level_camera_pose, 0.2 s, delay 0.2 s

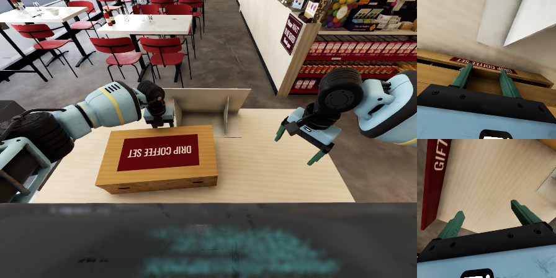R 267 390 271, 0 100 0, -63 0 77, 104. L -201 524 468, -1 100 5, 100 0 8, 60. Base. Head 0 52. Camera 625, 0 78 62, 100 0 0
R567598318500600500437500577104 L450631367499600505600500508060 B500500500 E500500

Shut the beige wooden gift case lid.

L449635367499600504600501508054 E499500
